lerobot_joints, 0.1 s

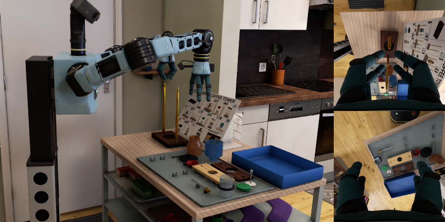R joints 123 40 -109 80 113 -97 -53, 525 -231 1214, 0 0 -100, 0 100 0, 112, tips 19 -66 131, 19 66 131, -19 66 131, -19 -66 131. L joints 94 61 -71 69 83 -112 -155, 514 455 1182, 0 0 -100, 95 31 0, 19, tips 19 18 131, 19 -18 131, -19 -18 131, -19 18 131. Torso joints 783. Base. Camera 126 -1712 1509, 17 96 -23, 98 -17 3
{"right_j1.pos": 122.5, "right_j2.pos": 40.1, "right_j3.pos": -108.7, "right_j4.pos": 79.8, "right_j5.pos": 113.4, "right_j6.pos": -97.4, "right_j7.pos": -52.8, "right_grip.pos": 100, "right_thumb_x.pos": 18.6, "right_thumb_y.pos": -65.8, "right_thumb_z.pos": 131.2, "right_index_x.pos": 18.6, "right_index_y.pos": 65.7, "right_index_z.pos": 131.2, "right_middle_x.pos": -18.6, "right_middle_y.pos": 65.7, "right_middle_z.pos": 131.2, "right_ring_x.pos": -18.6, "right_ring_y.pos": -65.7, "right_ring_z.pos": 131.2, "left_j1.pos": 94.5, "left_j2.pos": 60.7, "left_j3.pos": -70.9, "left_j4.pos": 68.9, "left_j5.pos": 83.4, "left_j6.pos": -112.2, "left_j7.pos": -154.7, "left_grip.pos": 17, "left_thumb_x.pos": 18.5, "left_thumb_y.pos": 18.0, "left_thumb_z.pos": 130.8, "left_index_x.pos": 18.6, "left_index_y.pos": -17.6, "left_index_z.pos": 130.7, "left_middle_x.pos": -18.6, "left_middle_y.pos": -17.5, "left_middle_z.pos": 131.0, "left_ring_x.pos": -18.6, "left_ring_y.pos": 17.7, "left_ring_z.pos": 130.8, "t1.pos": 782.5, "forward.pos": 0.0, "left.pos": 0.0, "turn_left.pos": 0.0}

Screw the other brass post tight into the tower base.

{"right_j1.pos": 122.5, "right_j2.pos": 40.1, "right_j3.pos": -108.7, "right_j4.pos": 79.8, "right_j5.pos": 113.4, "right_j6.pos": -97.4, "right_j7.pos": -52.8, "right_grip.pos": 100, "right_thumb_x.pos": 18.6, "right_thumb_y.pos": -65.8, "right_thumb_z.pos": 131.2, "right_index_x.pos": 18.6, "right_index_y.pos": 65.7, "right_index_z.pos": 131.2, "right_middle_x.pos": -18.6, "right_middle_y.pos": 65.7, "right_middle_z.pos": 131.2, "right_ring_x.pos": -18.6, "right_ring_y.pos": -65.7, "right_ring_z.pos": 131.2, "left_j1.pos": 94.3, "left_j2.pos": 61.0, "left_j3.pos": -70.7, "left_j4.pos": 69.4, "left_j5.pos": 83.4, "left_j6.pos": -111.6, "left_j7.pos": -153.7, "left_grip.pos": 17, "left_thumb_x.pos": 18.5, "left_thumb_y.pos": 18.0, "left_thumb_z.pos": 130.8, "left_index_x.pos": 18.6, "left_index_y.pos": -18.2, "left_index_z.pos": 130.8, "left_middle_x.pos": -18.6, "left_middle_y.pos": -17.9, "left_middle_z.pos": 130.9, "left_ring_x.pos": -18.6, "left_ring_y.pos": 17.0, "left_ring_z.pos": 130.7, "t1.pos": 782.5, "forward.pos": 0.0, "left.pos": 0.0, "turn_left.pos": 0.0}
